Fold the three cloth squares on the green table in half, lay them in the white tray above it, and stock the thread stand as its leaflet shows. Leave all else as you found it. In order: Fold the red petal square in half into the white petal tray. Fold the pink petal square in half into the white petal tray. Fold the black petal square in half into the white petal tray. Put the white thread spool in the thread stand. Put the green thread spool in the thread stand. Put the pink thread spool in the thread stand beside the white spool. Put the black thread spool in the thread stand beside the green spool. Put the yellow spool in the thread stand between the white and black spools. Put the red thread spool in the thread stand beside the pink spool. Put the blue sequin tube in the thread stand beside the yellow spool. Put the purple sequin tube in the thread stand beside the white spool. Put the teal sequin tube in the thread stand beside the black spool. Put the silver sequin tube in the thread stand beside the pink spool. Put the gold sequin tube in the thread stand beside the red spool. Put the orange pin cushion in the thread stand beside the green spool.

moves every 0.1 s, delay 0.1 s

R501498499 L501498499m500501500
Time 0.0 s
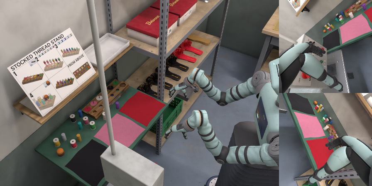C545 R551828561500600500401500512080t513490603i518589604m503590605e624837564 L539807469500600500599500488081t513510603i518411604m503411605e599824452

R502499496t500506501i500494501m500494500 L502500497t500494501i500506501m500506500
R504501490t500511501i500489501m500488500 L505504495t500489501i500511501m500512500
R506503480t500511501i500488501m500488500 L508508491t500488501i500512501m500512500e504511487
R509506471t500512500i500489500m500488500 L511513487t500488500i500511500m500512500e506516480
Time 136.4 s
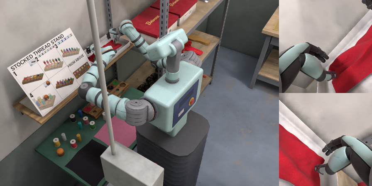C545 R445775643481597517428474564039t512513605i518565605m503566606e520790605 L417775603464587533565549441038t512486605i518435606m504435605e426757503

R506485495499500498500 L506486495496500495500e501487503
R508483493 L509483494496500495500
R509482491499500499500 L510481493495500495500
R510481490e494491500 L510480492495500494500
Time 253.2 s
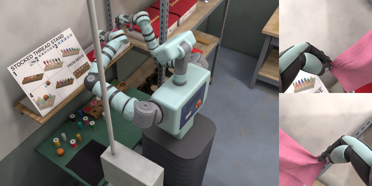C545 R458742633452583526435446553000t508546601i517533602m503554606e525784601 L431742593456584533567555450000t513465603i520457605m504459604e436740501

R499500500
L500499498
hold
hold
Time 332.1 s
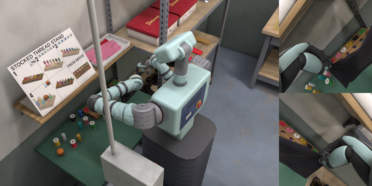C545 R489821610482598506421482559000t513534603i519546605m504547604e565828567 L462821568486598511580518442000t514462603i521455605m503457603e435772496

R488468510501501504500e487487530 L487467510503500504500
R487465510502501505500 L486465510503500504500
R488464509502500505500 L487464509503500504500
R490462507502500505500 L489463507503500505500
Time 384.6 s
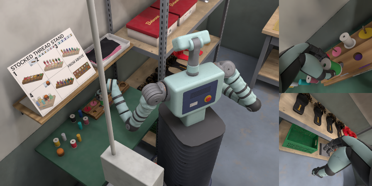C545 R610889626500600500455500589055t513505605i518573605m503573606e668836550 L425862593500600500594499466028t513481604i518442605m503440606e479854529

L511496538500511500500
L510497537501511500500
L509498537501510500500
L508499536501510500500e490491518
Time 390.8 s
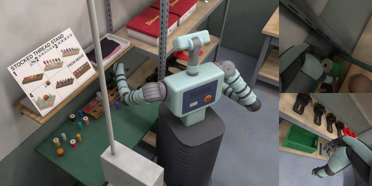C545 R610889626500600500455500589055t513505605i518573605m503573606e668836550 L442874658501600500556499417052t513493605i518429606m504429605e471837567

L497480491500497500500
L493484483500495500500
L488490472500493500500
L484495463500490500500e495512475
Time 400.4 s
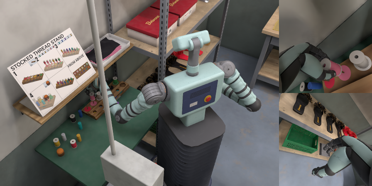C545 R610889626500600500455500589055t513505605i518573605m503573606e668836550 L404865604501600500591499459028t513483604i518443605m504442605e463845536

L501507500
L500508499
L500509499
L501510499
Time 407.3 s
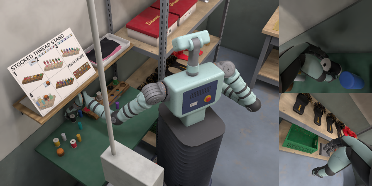C545 R610889626500600500455500589055t513505605i518573605m503573606e668836550 L373880567500600500598500522040t513487605i518434606m504434605e456839529

Lt500496500i500506500m500505500
Lt500496500i500506500m500505500
Lt499496500i500506500m500505500
Lt499500500i500506500m499500500
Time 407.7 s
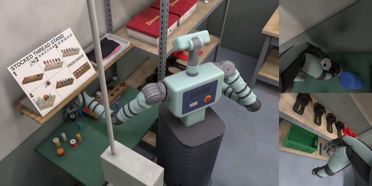C545 R610889626500600500455500589055t513505605i518573605m503573606e668836550 L373880567500600500598500522031t513483605i518440606m504439605e456839529

Lt500495499i500503499m500501499
Lt501489498i500505498m500503499
Lt502484496i499508497m500504498
Lt501486497m500504499
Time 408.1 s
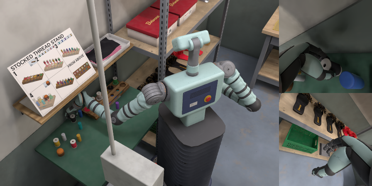C545 R610889626500600500455500589055t513505605i518573605m503573606e668836550 L373880567500600500598500522029t513482605i518442605m503440605e456839529

Lt501486497i499509498m500505499
hold
hold
L501495500
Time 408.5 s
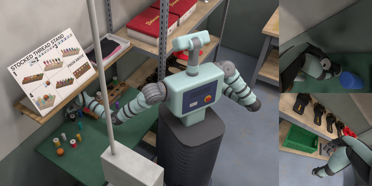C545 R610889626500600500455500589055t513505605i518573605m503573606e668836550 L373880567500600500598500522028t513481604i517442605m503440605e456839529

L501490499
L501484499
L502480499
L504477500500501500500
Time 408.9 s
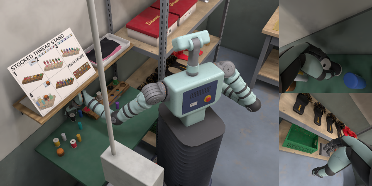C545 R610889626500600500455500589055t513505605i518573605m503573606e668836550 L373876567500600500598500522028t513481604i517442605m503440605e456839529

L508476501500502500500
L516477504500505500500e505505495
L525478508500508500500e509509493
L532480511500510500500e513512496
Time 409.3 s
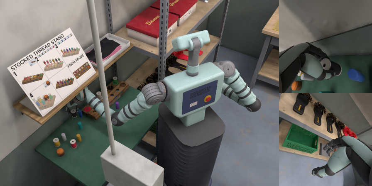C545 R610889626500600500455500589055t513505605i518573605m503573606e668836550 L378866568500600500599500517028t513481604i517442605m503440605e457840528

L535483514500512500500e515512498
L535488520500513499500e514511501
L533492523500513499500
L531495527500513499500
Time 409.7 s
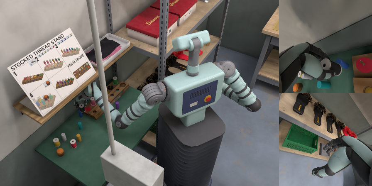C545 R610889626500600500455500589055t513505605i518573605m503573606e668836550 L393860575500600500600500499028t513481604i517442605m503440605e463846526

L530497529500514499500
L530498530500514500500
L529498530501514500500
L528498530501514499500e505502507
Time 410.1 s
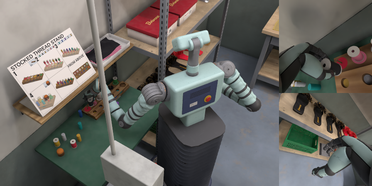C545 R610889626500600500455500589055t513505605i518573605m503573606e668836550 L408860589500600500597500475028t513481604i517442605m503440605e469850530

L526498531500513499500e503500509
L524499534500512500500e502500513
L522499537501512500500
L521499538501512499500
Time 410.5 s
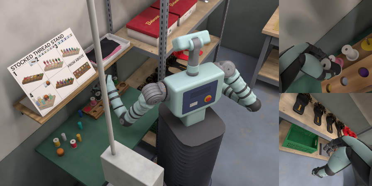C545 R610889626500600500455500589055t513505605i518573605m503573606e668836550 L418860602500600500591500459028t513481604i517442605m503440605e470850534

L520499537500512499500
L518499536500511500500
L516499536501510500500
L513500535501509500500
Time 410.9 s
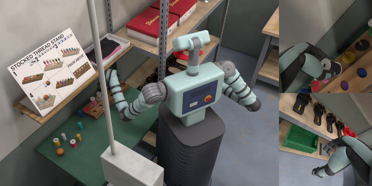C545 R610889626500600500455500589055t513505605i518573605m503573606e668836550 L426860619500600499583499444028t513481604i517442605m503440605e470848542

L510500533501508500500
L507500531501508500500
L505500530501507500500
L505500529500506500500
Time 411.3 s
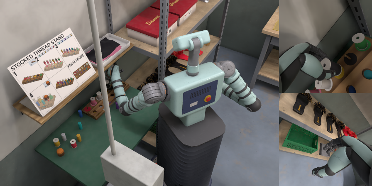C545 R610889626500600500455500589055t513505605i518573605m503573606e668836550 L430861633500600500575500434028t513481604i517442605m503440605e469845551

L505500527500506500500
L504499520501505500500
L502499511501503500500
L501498504
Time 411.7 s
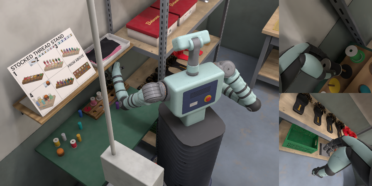C545 R610889626500600500455500589055t513505605i518573605m503573606e668836550 L432862644500600499570499429028t513481604i517442605m503440605e468840559

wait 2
L500499499
hold
L501500499
L501501499
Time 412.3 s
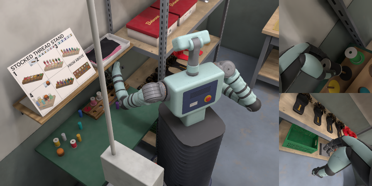C545 R610889626500600500455500589055t513505605i518573605m503573606e668836550 L432862645500600500570500428028t513481604i517442605m503440605e468840560

L501503499
L501505499
L500506499
L500506499
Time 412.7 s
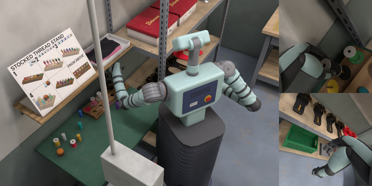C545 R610889626500600500455500589055t513505605i518573605m503573606e668836550 L433864645500600500570499428028t513481604i517442605m503440605e469840560

L500507499
L501508499
L501510499
L500511499
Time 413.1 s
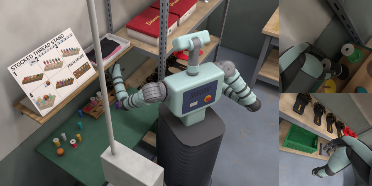C545 R610889626500600500455500589055t513505605i518573605m503573606e668836550 L433867645500600500570499428028t513481604i517442605m503440605e469841559

L500511499
L500511499
L501509499e498500497
L501506499
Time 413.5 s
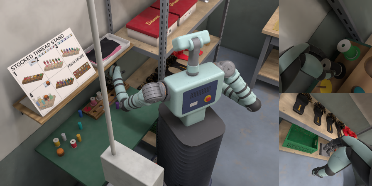C545 R610889626500600500455500589055t513505605i518573605m503573606e668836550 L433873645500600500570499428028t513481604i517442605m503440605e469842558

L500503499
L500501499
Lt499487497i500509498m500506498
hold
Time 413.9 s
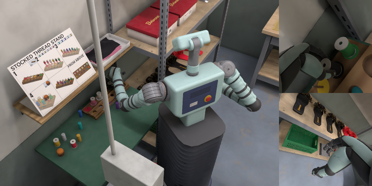C545 R610889626500600500455500589055t513505605i518573605m503573606e668836550 L433875645500600500570500428028t513481604i517442605m503440605e469842557

hold
Lt500490498i500507499m500504499
Lt500496500i500502500m500501500
Lt500501500i500499500m500499500
Lt500501500i500498500m500499500
Lt500501500i500498500m500498500
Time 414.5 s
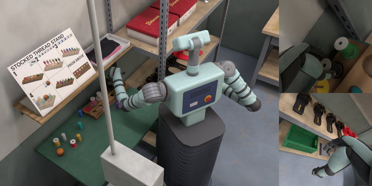C545 R610889626500600500455500589055t513505605i518573605m503573606e668836550 L433875645500600500570500428030t513483605i518441606m503440605e469842557

Lt500502500i500498500m500497500
Lt500505500i500494500m500494500
Lt500509500i500490500m500491500
Lt500507500
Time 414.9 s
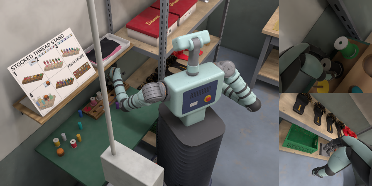C545 R610889626500600500455500589055t513505605i518573605m503573606e668836550 L433876645500600500570499428038t513486605i518437606m503435605e469842557

Lm501496500
hold
hold
hold
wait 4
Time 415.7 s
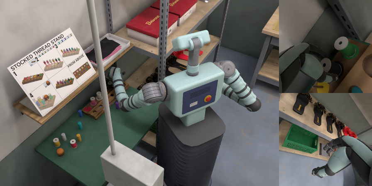C545 R610889626500600500455500589055t513505605i518573605m503573606e668836550 L433876645500600500570500428050t513492605i518430606m504430605e469842557

hold
L500495499
L500491499
L500485499
L500480498
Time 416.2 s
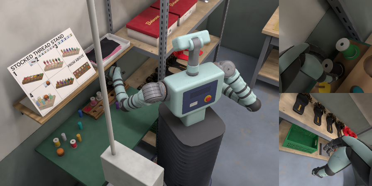C545 R610889626500600500455500589055t513505605i518573605m503573606e668836550 L433873644500600500570500428050t513492605i518430606m504430605e469841557

L497479493500499500500
L493482486500497500500
L486488475500494500500
L481493465500492500500
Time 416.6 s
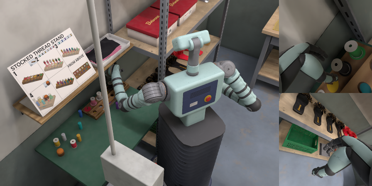C545 R610889626500600500455500589055t513505605i518573605m503573606e668836550 L430865640500600500572500430050t513492605i518430606m504430605e468841556

L478497460500491500500
L476498457500490500500
L476498457499490500500
L477498457499490500500
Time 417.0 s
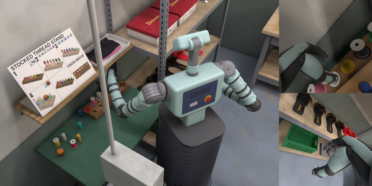C545 R610889626500600500455500589055t513505605i518573605m503573606e668836550 L420865623501600501581500441050t513492605i518430606m504430605e466844546

L477497457500490500500e495502473
L477497457500490500500
L476498457499490500500
L476498457499490500500
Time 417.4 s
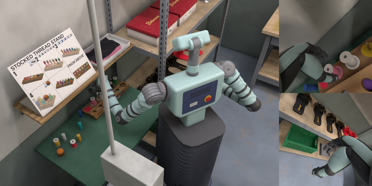C545 R610889626500600500455500589055t513505605i518573605m503573606e668836550 L409864604501600501589499454050t513492605i518430606m504430605e464846534

L477498458500490500500
L477498458500490501500
L476498457499491501500
L476498457499491500500
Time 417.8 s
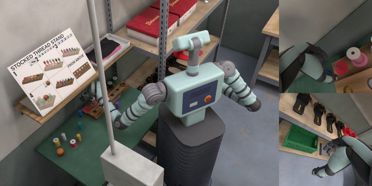C545 R610889626500600500455500589055t513505605i518573605m503573606e668836550 L398864586501600501595500468050t513492605i518430606m504430605e463845524

L476499458500491500500
L476500458500492500500
L476500458499493501500
L476500458499493501500
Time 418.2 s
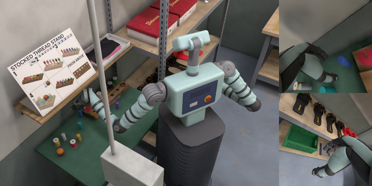C545 R610889626500600500455500589055t513505605i518573605m503573606e668836550 L386864567501600501598499480050t513492605i518430606m504430605e461843516

L476500458500493500500
L476499458500493500500e493488482
L476499458499493501500
L476500458499492501500
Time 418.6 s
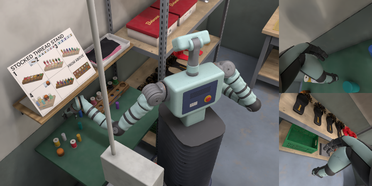C545 R610889626500600500455500589055t513505605i518573605m503573606e668836550 L375865549501600500600499491050t513492605i518430606m504430605e458839508

L476500459500492500500
L477500459500493500500
L478501461499494501500
L480503465499495501500
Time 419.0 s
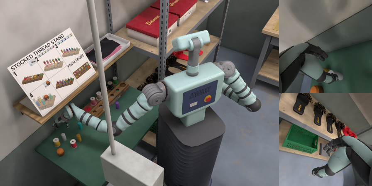C545 R610889626500600500455500589055t513505605i518573605m503573606e668836550 L364866531501600501600499502050t513492605i518430606m504430605e455833504

L484505471
L487505477500498501500
L491504484
L495502490499499500500
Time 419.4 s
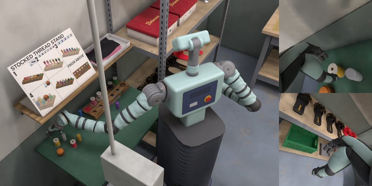C545 R610889626500600500455500589055t513505605i518573605m503573606e668836550 L356869519501600501600499506050t513492605i518430606m504430605e451828502

hold
L500498500
hold
hold
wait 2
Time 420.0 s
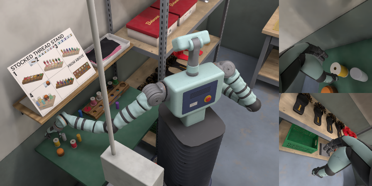C545 R610889626500600500455500589055t513505605i518573605m503573606e668836550 L355870517501600500600499507050t513492605i518430606m504430605e450826503

L502498501
L502498502
hold
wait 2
L500500500
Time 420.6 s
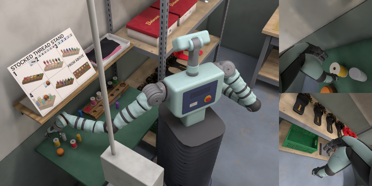C545 R610889626500600500455500589055t513505605i518573605m503573606e668836550 L355870517501600500600499507050t513492605i518430606m504430605e450827503

L500502500
L501505501
L501509501
L500511500
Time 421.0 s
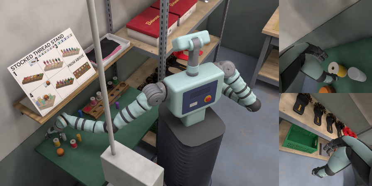C545 R610889626500600500455500589055t513505605i518573605m503573606e668836550 L355872517501600500600499507050t513492605i518430606m504430605e450827503

L500513500
L501512500
L502510500
L501507500
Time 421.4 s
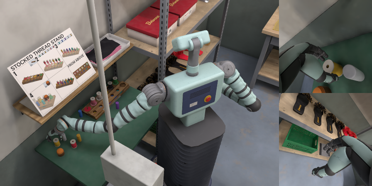C545 R610889626500600500455500589055t513505605i518573605m503573606e668836550 L355878517501600500600499507050t513492605i518430606m504430605e450828505

L501504501
hold
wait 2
Lt500495500i500504500m500505500
hold
